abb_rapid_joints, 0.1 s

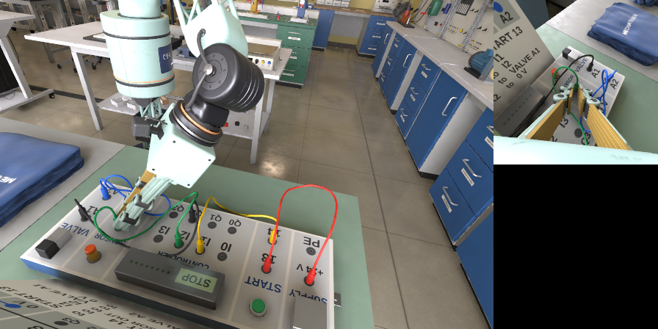R joints 50 74 54 -39 67 124, 519 -887 868, -52 -28 -81, -45 89 -2, 11. Torso joints 226. Camera 808 -1166 1279, -15 78 -61, 97 25 8
MoveAbsJ [50.0,73.7,54.0,-39.0,66.7,124.1], vmax, fine, tool0;
g_MoveTo 11.4;
Set_torso [225.6];

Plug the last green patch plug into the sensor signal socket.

MoveAbsJ [50.3,73.5,54.3,-38.3,66.1,123.6], vmax, fine, tool0;
g_MoveTo 23.7;
